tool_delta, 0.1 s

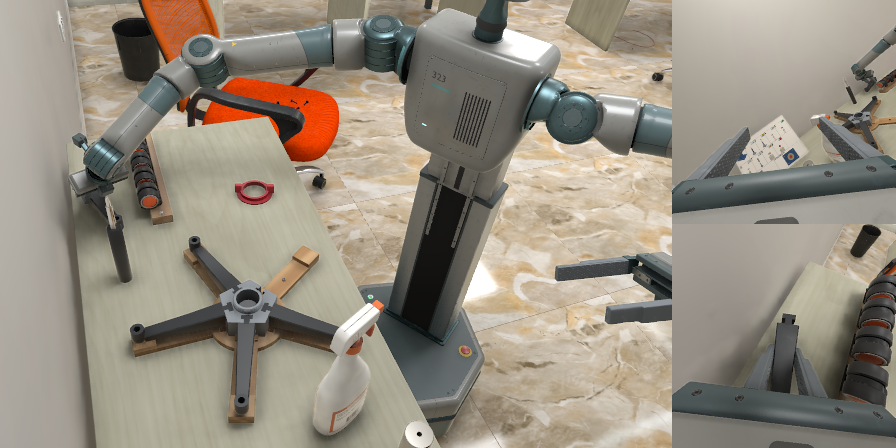R -540 1049 1160, -37 82 44, 76 0 65, 35. L 431 626 554, -99 7 -15, -11 41 90, 128. Base. Camera 1092, 6 68 73, 100 -9 0

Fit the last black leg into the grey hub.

R485512446513500481490 L501500499500500500500 B500500500
